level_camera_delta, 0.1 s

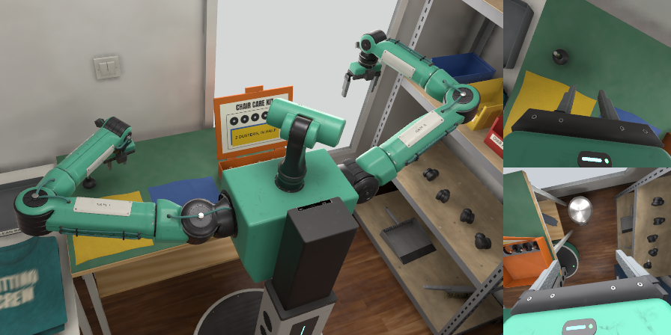R 490 977 1397, 0 100 0, 93 0 37, 110. L -374 1155 1110, -17 96 24, 81 -1 59, 44. Base. Camera 2137, 6 71 70, 100 -9 0

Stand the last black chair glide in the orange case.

R500500500 L443502494500500501500 B500500500
